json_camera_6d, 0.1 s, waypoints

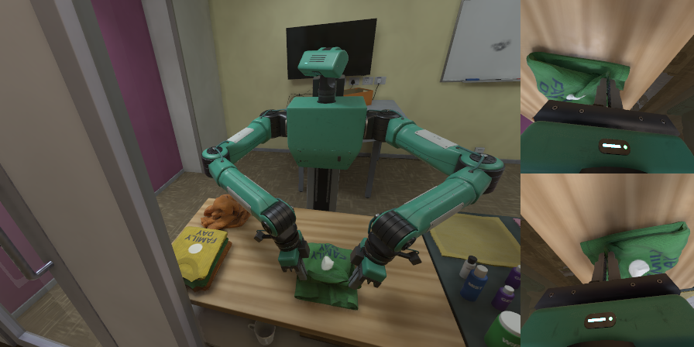R 124 294 714, 37 85 37, 28 -49 83, 5. L 258 300 672, -23 81 54, -28 47 -84, 4. Base. Camera 1458, -7 -88 -48
{"right": {"position": [0.124, 0.294, 0.714], "rotation": [-0.886, 0.206, 0.416, 0.276, -0.487, 0.829], "gripper": 0.005}, "left": {"position": [0.258, 0.300, 0.672], "rotation": [0.931, 0.345, -0.119, -0.282, 0.471, -0.836], "gripper": 0.004}, "base": [0.000, 0.000, 0.000]}

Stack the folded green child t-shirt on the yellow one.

{"right": {"position": [0.124, 0.302, 0.714], "rotation": [-0.887, 0.207, 0.412, 0.271, -0.487, 0.830], "gripper": 0.007}, "left": {"position": [0.258, 0.310, 0.672], "rotation": [0.932, 0.343, -0.119, -0.281, 0.473, -0.835], "gripper": 0.006}, "base": [0.000, 0.000, 0.000]}
